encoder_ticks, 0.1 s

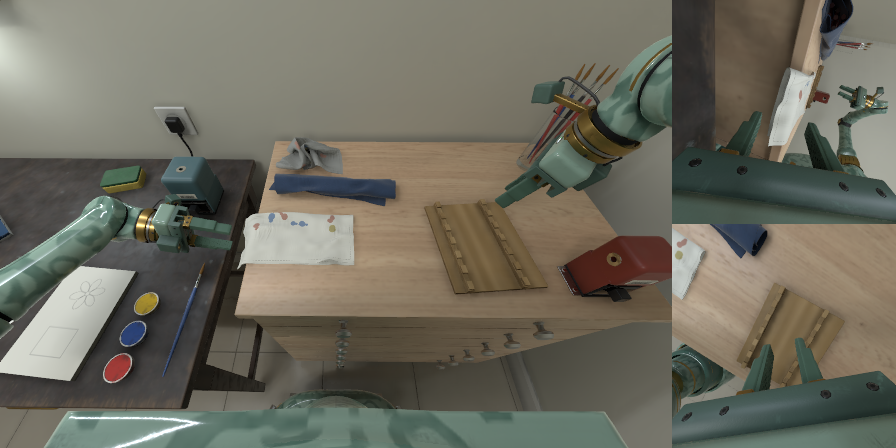R joints 85 71 -66 121 122 -103 36, 460 -297 963, 17 19 -97, 71 -71 -1, 30. L joints 32 55 -36 85 157 -85 18, 457 238 825, 0 -95 -31, -1 -31 95, 58. Torso joints 258. Base. Head 0 55. Camera 173 0 1281, 57 0 -82, 0 -100 0
3014,2858,1302,3421,3438,872,2455,30,2417,2670,1639,3011,3835,1076,2247,58,258,0,0,2048,2048,2673

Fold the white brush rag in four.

3012,2858,1302,3420,3437,874,2453,30,2405,2646,1654,3009,3806,1078,2254,58,258,0,0,2048,2048,2672
